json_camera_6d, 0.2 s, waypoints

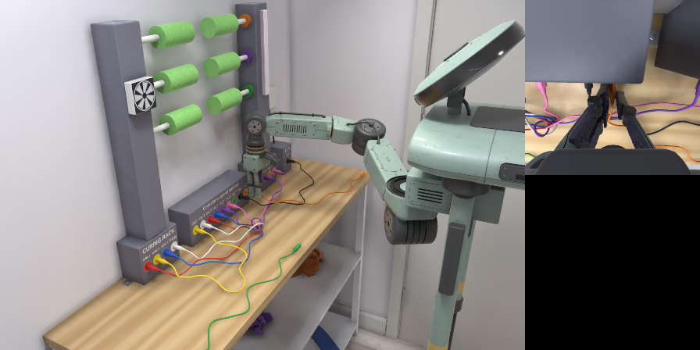R -20 58 1599, 1 91 41, 48 -37 80, 11. Base. Camera 753, -3 -92 -40
{"arm": {"position": [-0.020, 0.058, 1.599], "rotation": [-0.878, -0.186, 0.440, 0.478, -0.366, 0.799], "gripper": 0.011}, "base": [0.000, 0.000, 0.000]}

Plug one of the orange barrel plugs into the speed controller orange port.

{"arm": {"position": [-0.025, 0.056, 1.601], "rotation": [-0.880, -0.189, 0.435, 0.474, -0.366, 0.801], "gripper": 0.000}, "base": [0.000, 0.000, 0.000]}
